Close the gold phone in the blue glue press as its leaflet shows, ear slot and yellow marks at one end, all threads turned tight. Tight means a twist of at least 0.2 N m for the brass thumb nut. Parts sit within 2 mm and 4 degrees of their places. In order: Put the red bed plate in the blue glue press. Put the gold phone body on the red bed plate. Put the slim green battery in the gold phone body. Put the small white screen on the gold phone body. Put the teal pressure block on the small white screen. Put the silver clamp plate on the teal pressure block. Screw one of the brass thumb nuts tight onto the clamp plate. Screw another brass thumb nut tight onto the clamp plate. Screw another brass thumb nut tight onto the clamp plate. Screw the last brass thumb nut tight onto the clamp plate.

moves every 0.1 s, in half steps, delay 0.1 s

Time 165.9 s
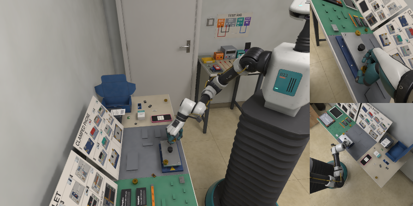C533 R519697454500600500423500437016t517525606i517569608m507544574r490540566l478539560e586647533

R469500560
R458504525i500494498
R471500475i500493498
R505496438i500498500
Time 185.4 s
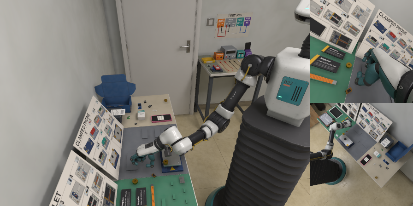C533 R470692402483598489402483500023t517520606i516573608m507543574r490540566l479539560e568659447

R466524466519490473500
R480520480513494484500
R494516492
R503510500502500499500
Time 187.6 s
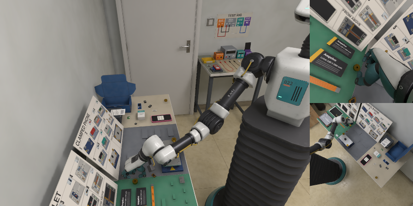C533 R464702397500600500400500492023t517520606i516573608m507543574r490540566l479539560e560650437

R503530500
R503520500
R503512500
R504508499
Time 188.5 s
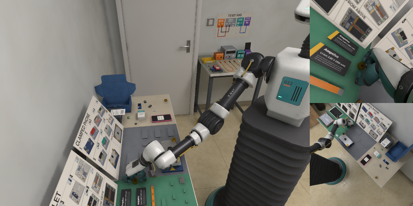C533 R464709397500600500400500492023t517521606i516573608m507543574r490540566l479539560e560649435

Ri501495500
Rt500501500i501495500
Rt499494500i500497500
Rt499496499i500498498l500500499
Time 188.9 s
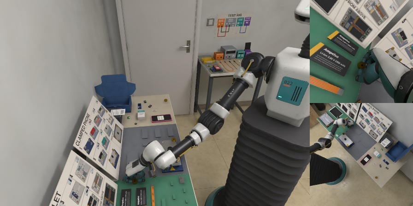C533 R464709397500600500400500492013t518528607i518567608m507543574r490540566l479539560e560649435

Rt500501499i500497498m500500497r500500497l500500497
Rt501507498i501494497l501500497
Rm500500497r500500497
Ri501494499m500500497r500500497l501501498
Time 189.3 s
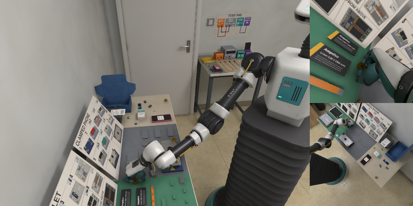C533 R464709397500600500400500492012t517527606i518564606m507543571r490540563l479539557e560649435

Rt500505499m500500497l501500498
Rm500500497r500500497l500500498
Ri501493497m500500497r500500497l500500498
Rm500500497l500500498
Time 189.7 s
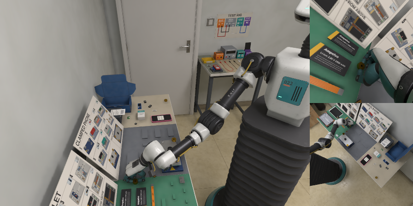C533 R464709397500600500400500492011t518528606i518564608m507543567r490540560l479540554e560649435

Rm500500497r500501498l500501498
hold
R503482500m500501498r500501498l500501499
R503454500
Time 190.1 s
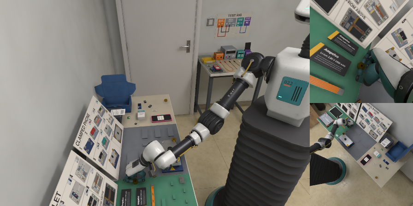C533 R464709397500600500400500492011t518528607i518564608m507544564r490541557l479541552e560649436

R506426500500498500500
R513406500500494500500m500501499r499502499l500501499
R533410498500480500500
R557434499500462500500
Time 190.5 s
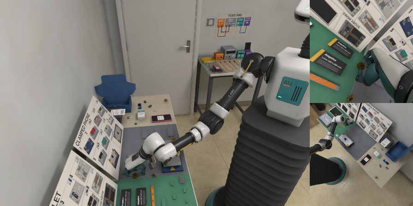C533 R465695397500600500401500489012t518528607i518564608m507545563r490542556l478542551e560651438

R580460498500446500500
R590482498502438499500
R595494501500434497500
R595500506500432497500
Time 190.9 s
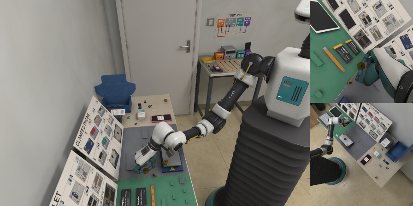C533 R480689397499600501411500455012t518528607i518564608m507545562r490543556l478542551e567658447

R592500516499432498500
R590500526499432498500
R585502538499432498500
R581502546500432497500
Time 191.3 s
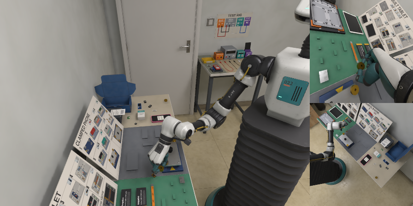C533 R497689400499600501439500420012t518528607i518564608m507545562r490543556l478542551e573664463

R575504552500434497500
R571504556500436497500
R562504552499442498500
R553504544499452498500
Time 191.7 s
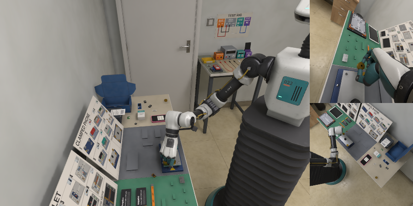C533 R513691412499600501484501401012t518528607i518564608m507545562r490543556l478542551e571658489

R537508529499468498500
R520516514500482497500
R508516504
hold
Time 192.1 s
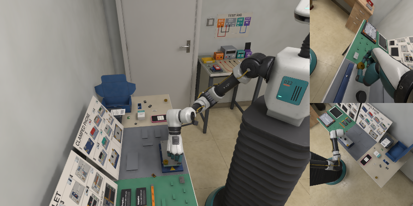C533 R518693416499600500499500400012t518528607i518564608m507545562r490543556l478542551e571655496

hold
hold
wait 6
R500498497
hold
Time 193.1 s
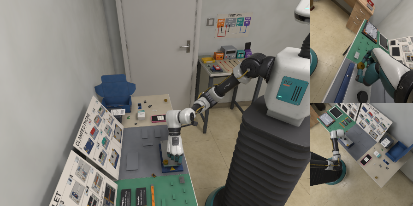C533 R518694416500600500499500400012t518528607i518564608m507545562r490543556l478542551e571655496

R500498497
hold
hold
R502502499
R500504500497500500500
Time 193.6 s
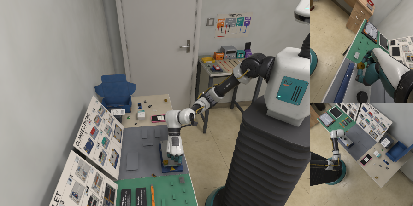C533 R518694416500600500499500400012t518528607i518564608m507545562r490543556l478542551e571655496

R500508500t498504498
R500506500
R502506499
R502506499
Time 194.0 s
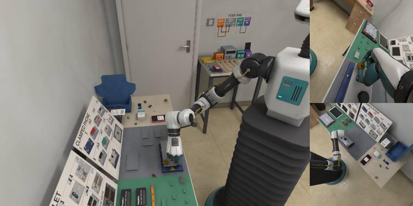C533 R517696416500600499499499400012t516528607i518564608m507545562r490543556l478542551e571655496

hold
hold
hold
R502498499500516500500
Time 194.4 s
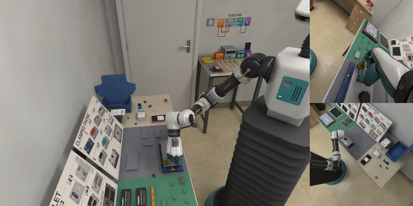C533 R517696416500600499499499400012t516528607i518564607m507545562r490543556l478542551e572656496

R502496499500530500500
R500496500500540500500
R500498500501542502500
R500498500501542502500t501504498
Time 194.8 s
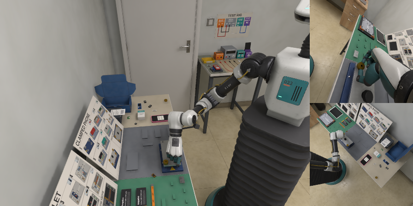C533 R517696416500600499480499402012t516528607i518564608m507545562r490543556l478542551e577658497

R502498499500538500500t501503499i501495498
R504498499500526500500t500501499i500498499
R507498499502510499500t500499500i500501500
R518500506502490499500t499496501i499503500
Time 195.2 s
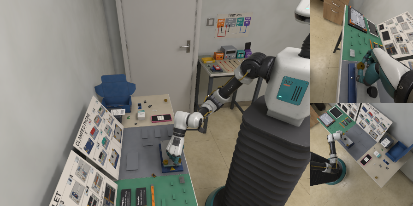C533 R518696416500600499460499408012t516528607i518565608m507545562r490543556l478542551e581660496

R523498512502476499500t500497501i500502500
R493500519500470500500t500499500
R457500518500468500500t500500499
R459500492501470502500i501495498
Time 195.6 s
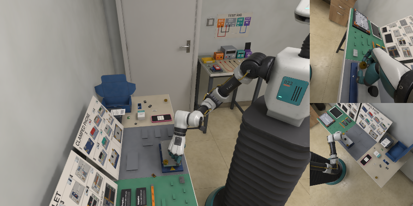C533 R518697418500600499473500404019t515525607i517572609m507545562r490543556l478542551e575655500

R493496461500470500500i501494498
R541496455500468500500t501500500i500499500m500499504r500500503l500499503
R564496477500470500500i499501500m500498507r500499504
R547496512500480500500m500498507r500499503
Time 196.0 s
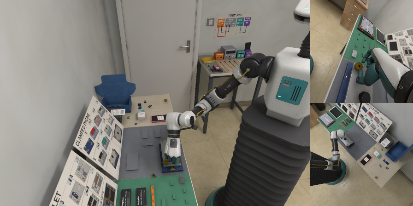C533 R518697414499600501493501400018t512523607i518567607m507544565r490542558l478541552e575659493

R507494533t505504498i500501500m500500505r500500502l500500502
R459498535t502502499r500500503l500500502
R436500515m500500503l501498503
R453502485l501498503
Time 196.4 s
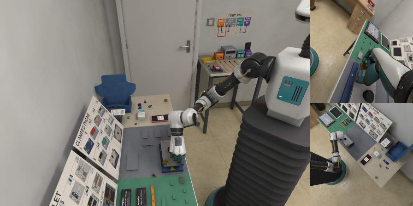C533 R518696418499600500500500400018t518526606i517573609m507544571r490542561l478541555e570653498

R496500461t499499500i500495499r500500502l501499503
R546498461
R568494482m500500501r500500502
R551496517t504502500r500499501
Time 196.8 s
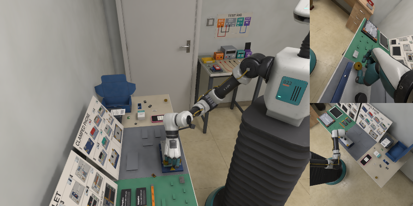C533 R516697414499600500499500400017t514523607i517568608m507543573r490542564l479539559e572658492

R510496533t506504499i500501500r500499501
R459498532t502502499r500499501
R437500512t500501500l500500501
R452502483t499500500i500496500
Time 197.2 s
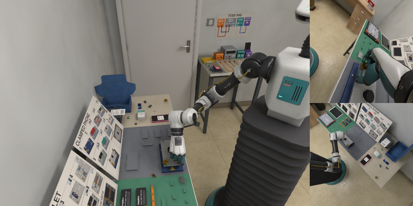C533 R518696418500600500500500400018t518526606i517573609m507543574r490540565l479539559e570653498

R496502461i500494499
R546498461i500498500
R568494484
R548496517i500501500
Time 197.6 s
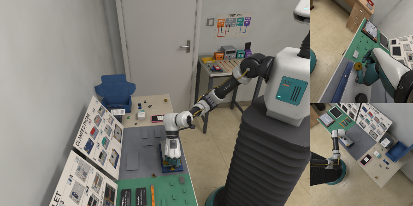C533 R518697414499600501499501400018t513523607i517568608m507543574r490540566l478539560e574658493

R510496533t504504498
R457498533
R435498513t501500500
R450500482t500499500
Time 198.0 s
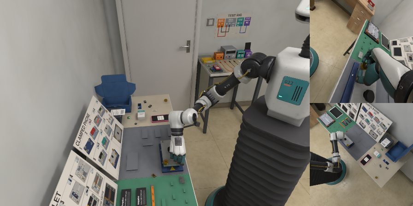C533 R520696418500600499500499400017t517526606i517572608m507543574r490540566l478539560e572654500

R496502461i500494498
R546498461i500498499
R568494484
R550494515t502502500i500501501
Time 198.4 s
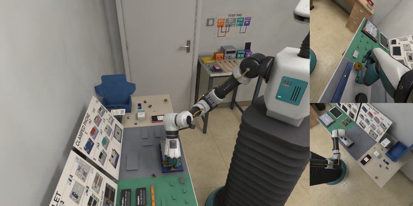C533 R517697414499600501499501400018t513523607i517568607m507543574r490540566l478539560e574658493

R510496533t504504499
R457498533
R435500513t500501500
R453502482t499500500
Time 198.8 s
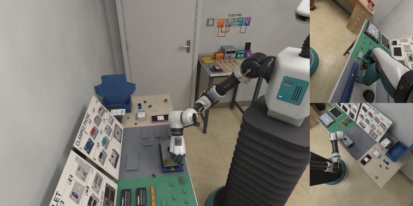C533 R518696418499600500500500400018t518526607i517574609m507543574r490540566l478539560e570653498

R498502460i500494498
R546496461t500499500i500498499
R568494484
R550496518i500501500
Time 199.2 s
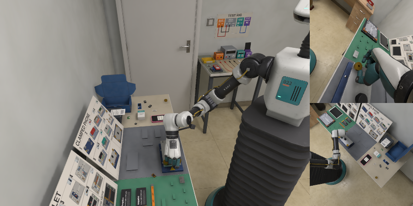C533 R517697414499600501499501400018t513523608i517568608m507543574r490540566l478539560e574658493

R510496533t504504498
R457498533t501502499
R437500512
R450500482i500496499
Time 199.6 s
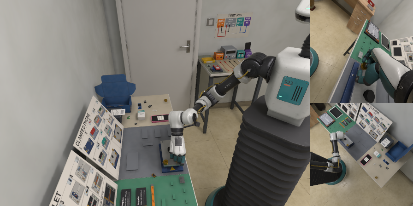C533 R520697418500600499500499400017t517526606i517572608m507543574r490540566l478539560e572654500

R498500460t500499500i500494499
R546496461i500498500
R566496486
R550498515i500501500
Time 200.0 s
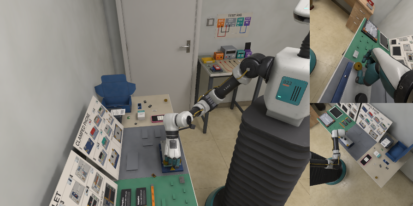C533 R516697414499600500499500400018t514523607i517568608m507543574r490540566l478539560e572658492

R510498533t504504498
R459498532
R435498513t500501500
R452500483i500496499
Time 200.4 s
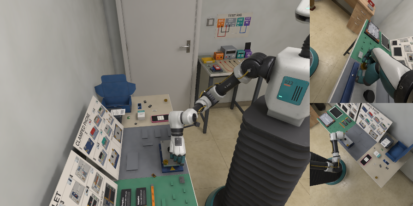C533 R518697418500600500500500400018t518526606i517573609m507543574r490540566l478539560e570654498

R498500460i500494499
R547498463t500499500i500499500
R568496484
R550498515
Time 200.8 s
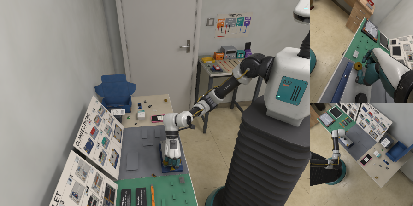C533 R516697414499600500499500400017t514523607i517568608m507543574r490540566l478539560e572658492

R509496532t504504498
R457498533
R435500513t500501500
R452502483
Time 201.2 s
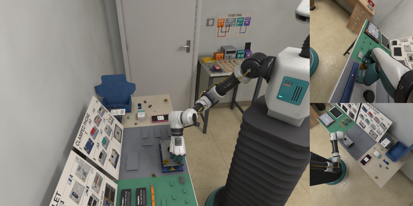C533 R520697418500600499500499400017t518526606i517572608m507543574r490540566l478539560e572654499

R498500460i500494498
R547496463t499499500i500499499
R570494480
R562496492t504502499
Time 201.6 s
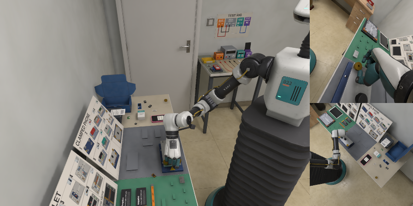C533 R517697414499600501499501400018t512523607i517568607m507543574r490540566l478539560e574658493

Rt505504498
Rt502502499
Rt500501500
Rt499500501i500500501
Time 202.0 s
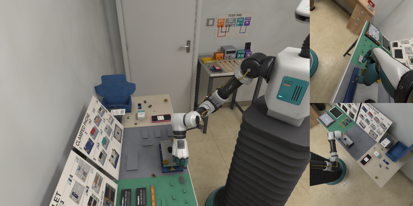C533 R524697413499600500499500400015t518526606i517569607m507543574r490540566l478539560e577660493

hold
Rt500499500
R503498500
hold
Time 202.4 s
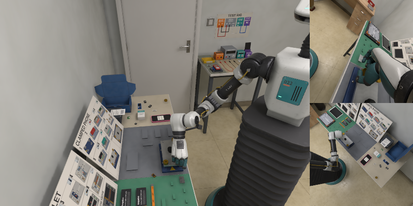C533 R523697413500600500499500400015t517526607i517569608m507543574r490540566l478539560e577660493

hold
hold
R491498523
R477498543
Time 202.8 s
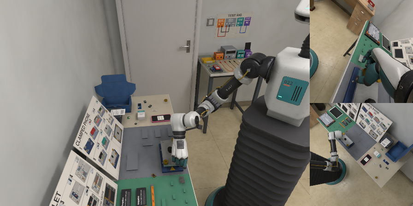C533 R523697415500600500499500400016t517525606i517569608m507543574r490540566l478539560e576658495

R451498539
R439498512
R456500482i500494498
R499500459i501492497
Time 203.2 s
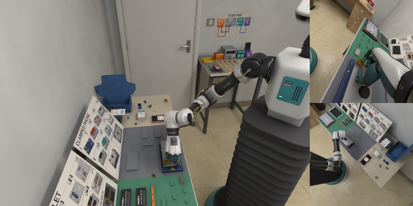C533 R514697419500600500500500400017t517525606i517572609m507543574r490540566l478539560e570653499

R547498460i500498499
R567496483
R547496518i500501501
R506496535t503504499
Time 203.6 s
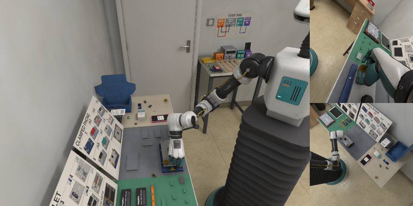C533 R521697415500600500499500400017t516523607i517568607m507543574r490540566l478539560e574658493

R457498533t501501499
R437498512
R452502483t499500500
R496502461i500493498
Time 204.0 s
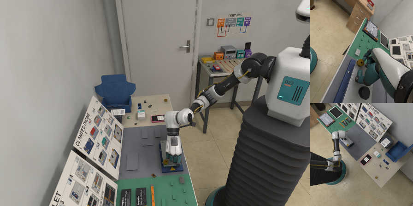C533 R515697419500600500500500400017t518525606i517571609m507543574r490540566l478539560e570653498

R547498463i500498499
R568494484
R548494517i500501500
R506496535t504503499
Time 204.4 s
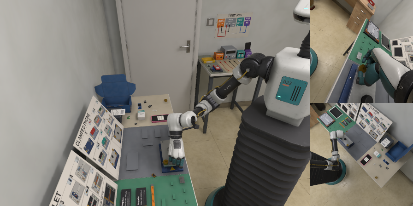C533 R522697415500600500499500400016t516525607i517568607m507543574r490540566l478539560e576658495

R457498533
R437500512t501500500
R452502483t499500500
R496502461t499500500i500493499
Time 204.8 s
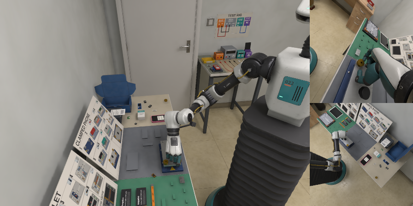C533 R515697419500600500500500400017t518525607i517571608m507543574r490540566l478539560e570654498

R547498463i500498500
R568494484
R548494517i500501500
R506496535t504503498
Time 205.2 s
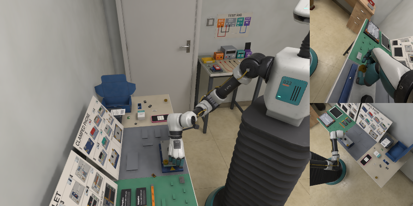C533 R522697415500600500499500400016t516524607i517568608m507543574r490540566l478539560e576658495

R457498533t501501499
R436500515
R453502485i500495499
R496500461i500493498
